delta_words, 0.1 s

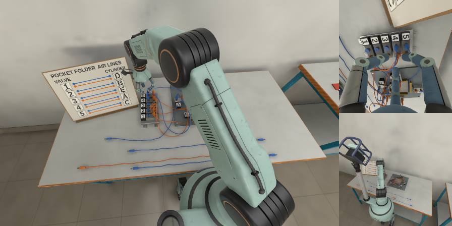R -142 583 503, -1 100 0, 53 1 85, 34, tips 0 -25 146, 22 12 146, -22 13 146. Base. Head -5 60. Camera 1551, 0 87 50, 100 0 0

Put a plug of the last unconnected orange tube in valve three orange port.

R left 13 up 21 near 19 tipnear 1 cw 1 tipleft 1 close 1t500500500i499500500m501500500 B500500500
